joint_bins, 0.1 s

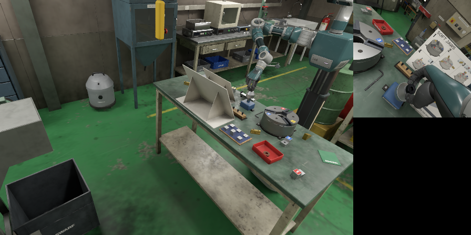R joints 99 61 -124 126 -139 48 -108, 469 -156 974, -2 0 -100, 96 27 -2, 23, tips 14 27 124, 24 63 126, 6 65 125, -10 40 66, -21 39 59. Torso joints 784. Base. Camera 1586 724 1618, -42 -70 -58, -88 47 6

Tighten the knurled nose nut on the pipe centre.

121 115 137 128 129 166 170 15 129 131 127 128 126 128 128 127 128 128 128 128 128 128 128 128 128 128 128
